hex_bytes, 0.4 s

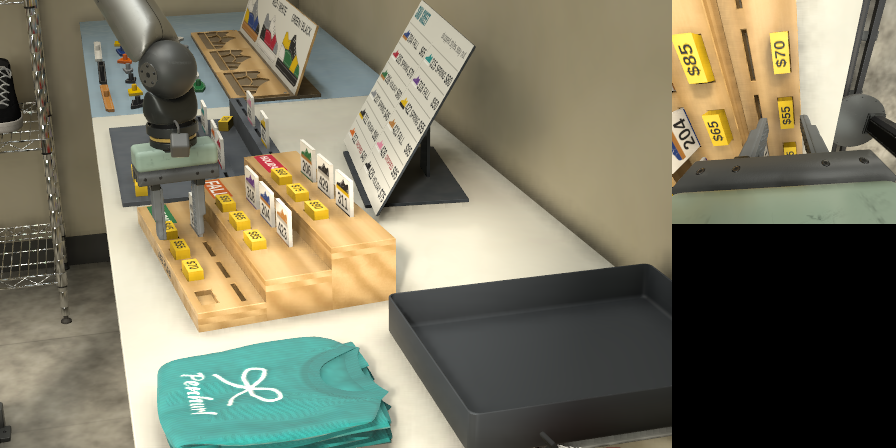R -229 550 1459, 0 100 0, -94 0 -33, 42. Base. Camera 612, -1 35 94, 100 2 0

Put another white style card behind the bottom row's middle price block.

5066215D37E77FD831C0D800800800
